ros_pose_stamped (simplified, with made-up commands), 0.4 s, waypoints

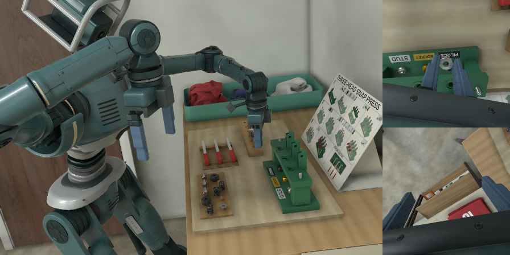R 383 -260 410, 0 0 -100, 0 100 0, 110. L 447 275 151, 0 -1 -100, -11 99 -1, 21. Base. Camera 763 -889 735, -40 83 -39, 92 38 -12
right_pose: {position: {x: 0.3834, y: -0.2602, z: 0.4099}, orientation: {x: 0.000, y: -1.000, z: -0.001, w: 0.000}}
right_gripper: {position: 0.1100}
left_pose: {position: {x: 0.4470, y: 0.2750, z: 0.1511}, orientation: {x: 0.055, y: -0.998, z: 0.004, w: 0.000}}
left_gripper: {position: 0.0213}
base: {forward: 0.0000, left: 0.0000, turn_left: 0.000}

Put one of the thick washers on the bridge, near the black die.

right_pose: {position: {x: 0.3834, y: -0.2602, z: 0.4099}, orientation: {x: 0.000, y: -1.000, z: -0.001, w: 0.001}}
left_pose: {position: {x: 0.4865, y: 0.3500, z: 0.1745}, orientation: {x: 0.183, y: -0.983, z: 0.003, w: 0.001}}
left_gripper: {position: 0.0186}
